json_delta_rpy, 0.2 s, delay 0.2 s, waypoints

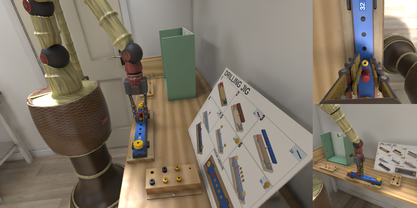R 481 -106 69, -3 -3 -100, -96 -29 4, 25. Base. Camera 777 -727 488, -29 83 -47, 96 26 -12

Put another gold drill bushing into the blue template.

{"arm": {"position": {"x": 0.2, "y": 0.0, "z": 15.0}, "rotation": {"roll": 0.1, "pitch": 0.0, "yaw": 0.0}}, "base": {"forward": -0.1, "left": 0.1, "turn_left": 0.0}}
